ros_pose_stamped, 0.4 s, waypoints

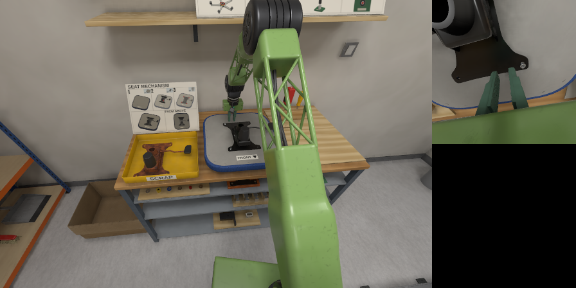R 911 205 885, 0 0 -100, -23 97 0, 20. Base. Camera 22 204 1534, 72 8 -69, 11 -99 0
pose: {position: {x: 0.9114, y: 0.2053, z: 0.8854}, orientation: {x: -0.115, y: 0.993, z: 0.000, w: 0.002}}
gripper: {position: 0.0196}
base: {forward: 0.0000, left: 0.0000, turn_left: 0.000}

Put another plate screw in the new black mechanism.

pose: {position: {x: 0.9429, y: 0.0608, z: 0.8843}, orientation: {x: -0.115, y: 0.993, z: 0.000, w: 0.001}}
base: {forward: 0.0001, left: -0.0001, turn_left: 0.000}
